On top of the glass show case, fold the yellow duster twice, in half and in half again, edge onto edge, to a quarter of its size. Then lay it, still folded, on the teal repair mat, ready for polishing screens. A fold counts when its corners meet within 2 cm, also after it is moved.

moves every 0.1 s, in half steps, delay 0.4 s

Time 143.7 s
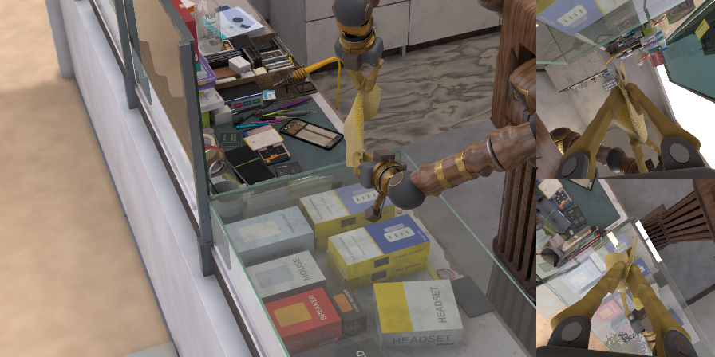C537 R538740643515595528588500453002e575689693 L534772625468531589406483472002e616711562

hold
hold
hold
hold
hold
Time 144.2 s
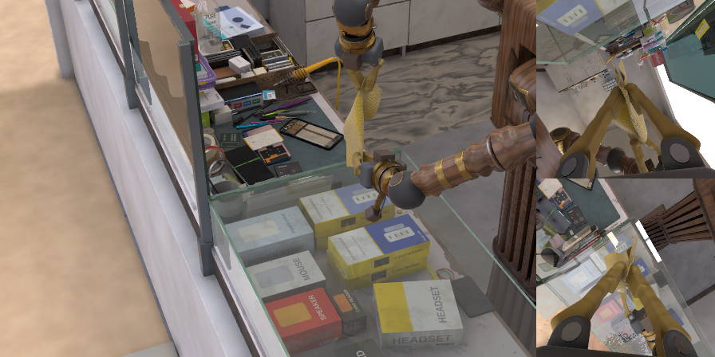C537 R538740643515595528588500453002e575689693 L534772625468531589406483472002e616711562

R498504510493490507500 L504496501490496500500
R491506517484480511500 L502494500482492499500
R485510526477472516500 L500492502474488500500
R481512529473468516500 L498494502470488499500
R476520532473466518500 L496496501468488499500e483470538
R472526532473466518500 L494498499468488499500
R472534536473466518500e466524569 L494500501468488499500e477466555
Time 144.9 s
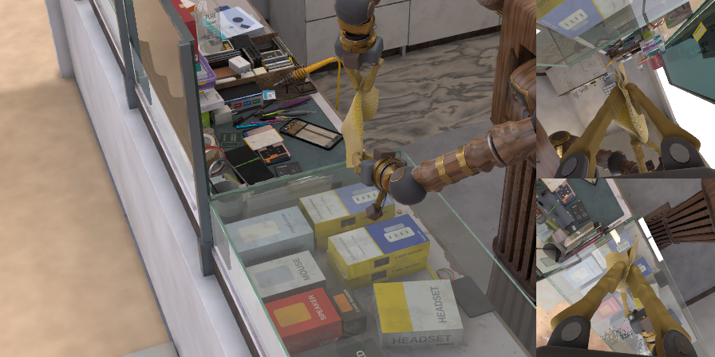C537 R537741644510596524591501459002e574687696 L534772625466536587406481471002e617708562

R469538537473466518500 L494500501468488499500
R467546539473466518500 L494502501468488499500
R465554537475466518500 L494504501468488499500
R466560533475466516500 L494506499470488499500
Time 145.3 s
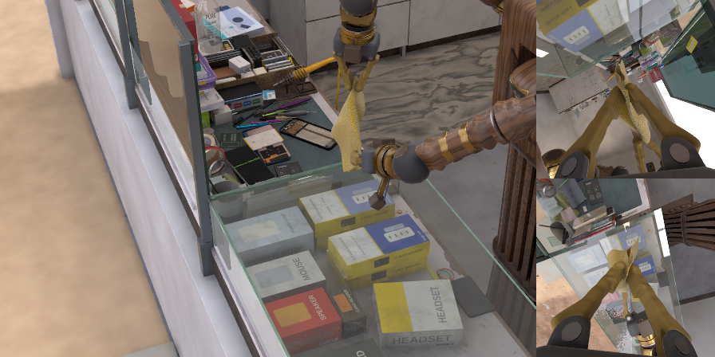C537 R532744649497599511597505476002e573683710 L532771625461550577408477468002e618700566

R467564529475466516500 L494510499470488499500
R467566525473466518500 L494510499470488499500
R468568523473466518500e467572551 L494512501468488499500
R473566518473466518500e468578547 L494512501468488499500
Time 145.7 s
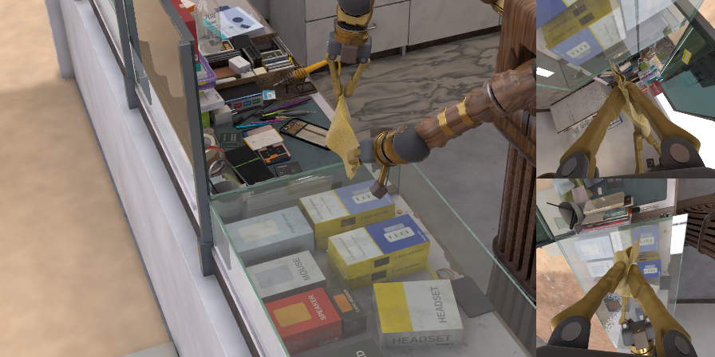C537 R526752655487599495599513493002e570685726 L531772625456563564410471467002e618691574

R475564514475466518500 L494514499468488499500
R478560510475466518500 L494514499468488499500
R483556507475466518500 L496516499470488499500
R487550506473466518500 L498514500470488499500
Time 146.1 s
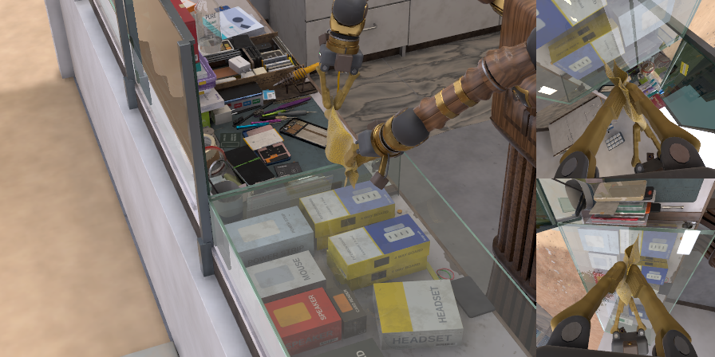C537 R520763659480595477597522509002e567692738 L529774625453573550412466467002e617685584

R489544504475468516500 L498514500470488499500
R493530503482478513500 L500510500478492500500
hold
hold
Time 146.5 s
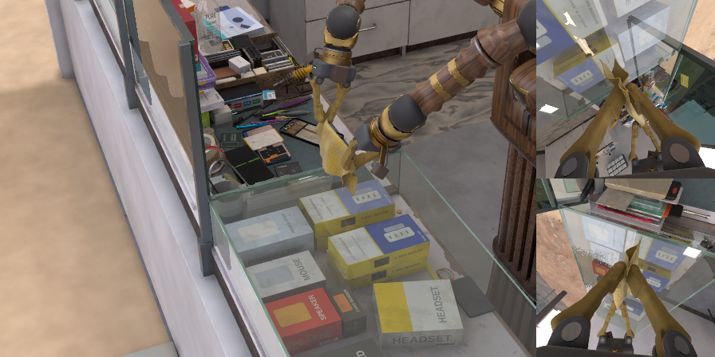C537 R516773660478589460591534524002e565701748 L528776625451580534414461468002e616681598

R504498501500498502500
hold
hold
hold
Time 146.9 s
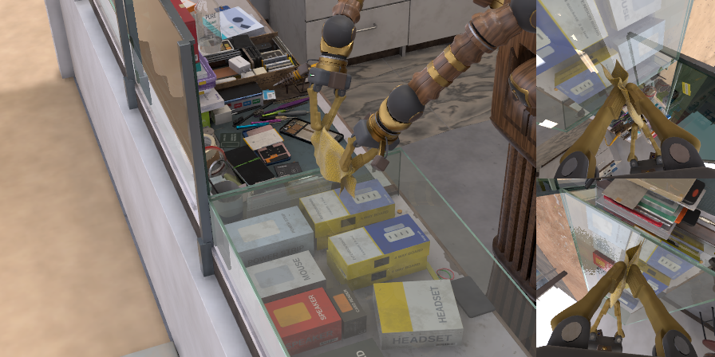C537 R515778660477583449586542530002e565709754 L527778625450584522415457469002e615680611

R506498501
hold
hold
hold
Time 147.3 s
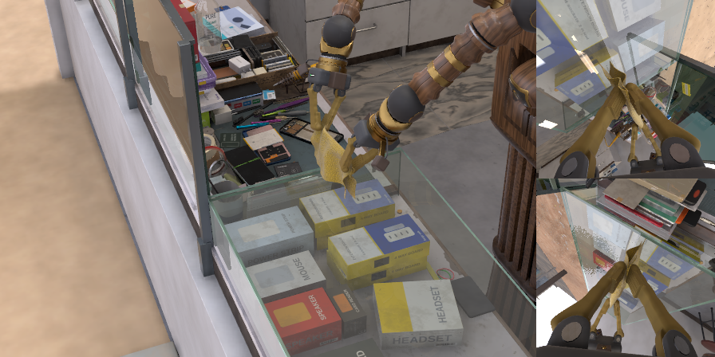C537 R514778660477583449585542531002e565709754 L527778625450584522415457469002e615680611

hold
hold
hold
hold
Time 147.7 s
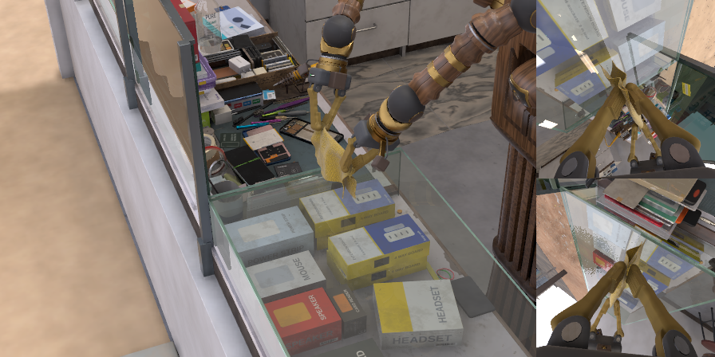C537 R515778660477583449585542531002e565709754 L527778625450584522415457469002e615680611

hold
hold
hold
hold
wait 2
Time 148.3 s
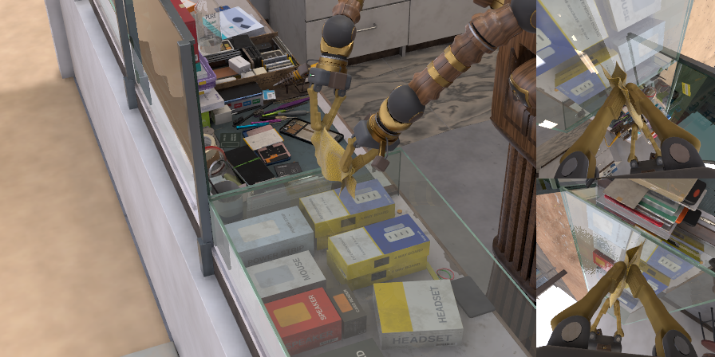C537 R515778660477583449585542531002e565709754 L527778625450584522415457469002e615680611

hold
hold
hold
hold
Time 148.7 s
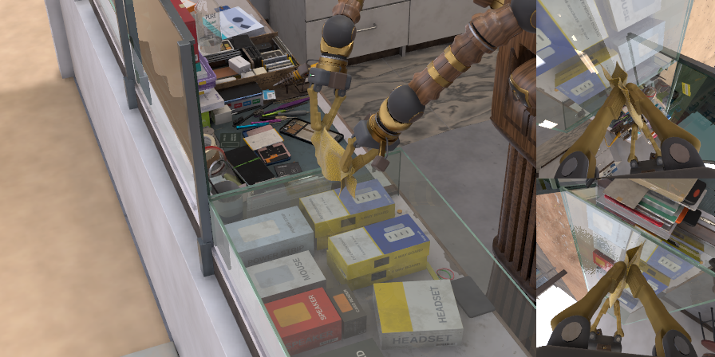C537 R515778660477583449585542531002e565709754 L527778625450584522415457469002e615680611

hold
hold
hold
hold
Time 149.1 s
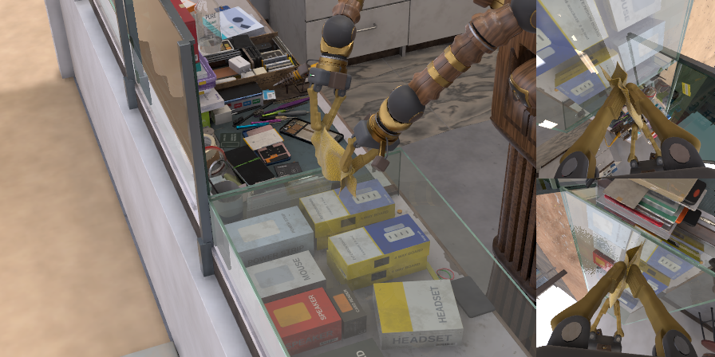C537 R515778660477583449585542531002e565709754 L527778625450584522415457469002e615680611

hold
hold
hold
hold
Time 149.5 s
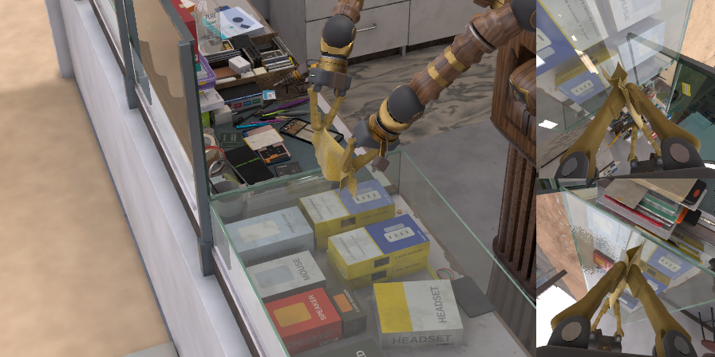C537 R515778660477583449585542531002e565709754 L527778625450584522415457469002e615680611

hold
hold
hold
R504498503 L507498495
R503498505 L508498491
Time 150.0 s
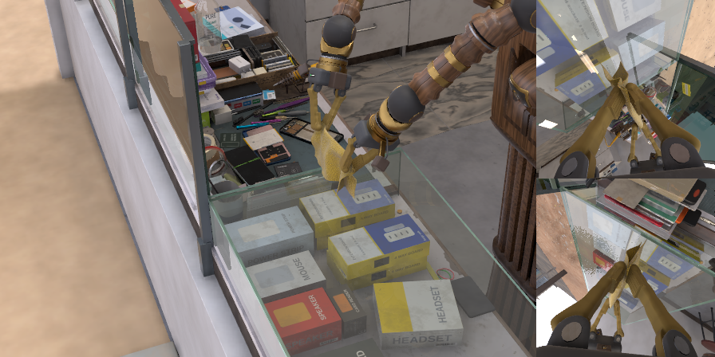C537 R515778660477583449585542531002e565709754 L527778625450584522415457469002e615680611

L508498491
hold
hold
hold
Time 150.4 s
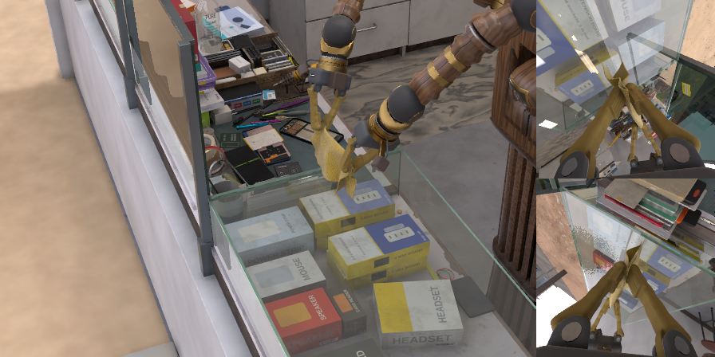C537 R515778660477583449585542531002e565709754 L527778625450584522415457469002e615680611

hold
hold
hold
hold
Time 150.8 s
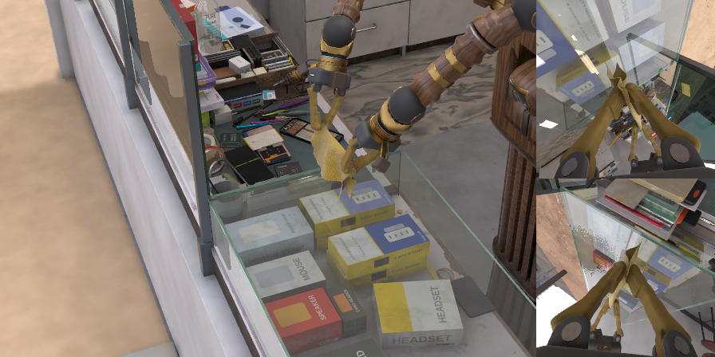C537 R514778660477583449585542531002e565709754 L528778624450584522415457469002e615679610

hold
hold
hold
hold
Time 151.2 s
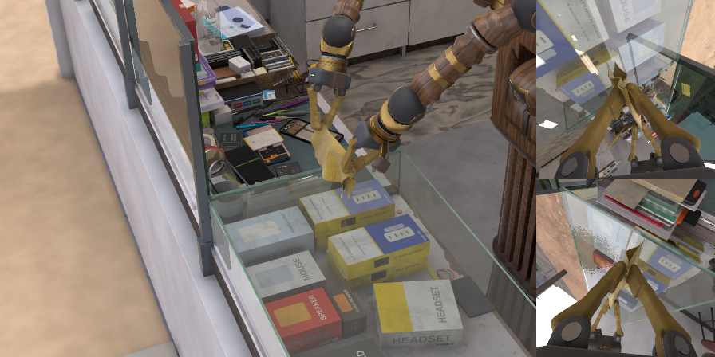C537 R514778660477583449585542531002e565709754 L528778624450584522415457469002e615679610

hold
hold
hold
hold
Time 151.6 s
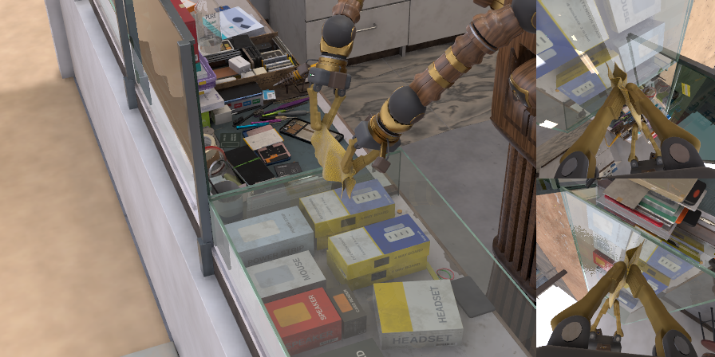C537 R514778660477583449585542531002e565709754 L528778624450584522415457469002e615679610

hold
R509526508496500511500 L512526500496500511500
R520550512492500521500e490528496 L520552503492500521500
R540560517491500529500e496530511 L539560511489498529500
R555550522489500531500 L552548515489498531500
R569534526489500531500 L566532519487498530500
R575526527487500528500 L571522524487500530500e485562420
R574522529490500525500 L571520524489500527500e483558446
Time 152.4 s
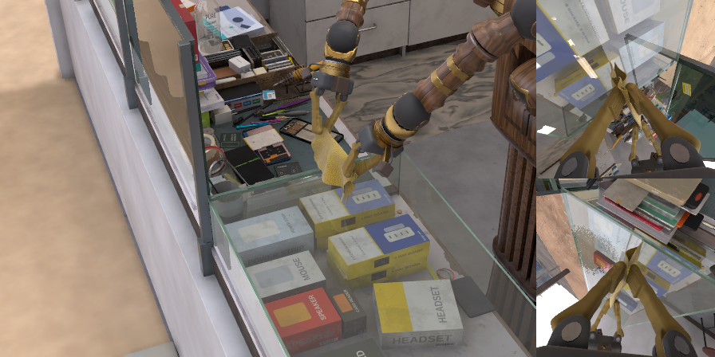C537 R515782661472580447582548530002e565710755 L529782625445581520418451470002e615681606

R571524526490500521500 L569522526492500523500
R567528525493500517500 L567528525495500517500
R563534525 L563532523496500511500
R555536522497500508500 L555536522
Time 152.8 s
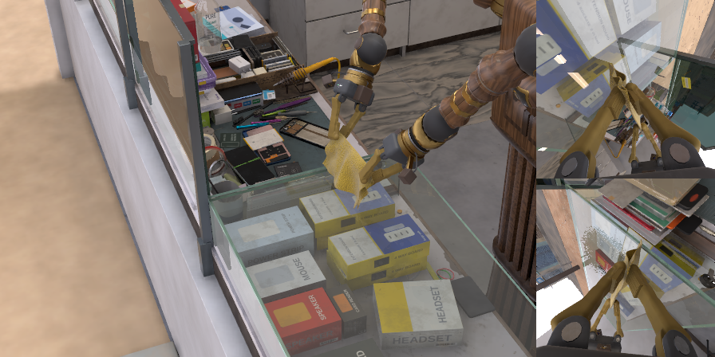C537 R525788664459571443573563527002e568717764 L538788628432572515427437474002e613688588

R548536518 L548536518499500504500
R540536515500500502500 L540536515
R534532512 L532530514
R525522510 L523520510
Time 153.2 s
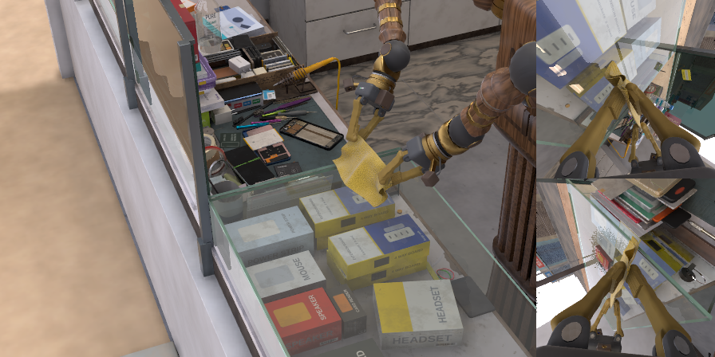C537 R535792668454565440567570524002e571727772 L548793632426566513433430476002e611695584

hold
L508504503
hold
R504500501
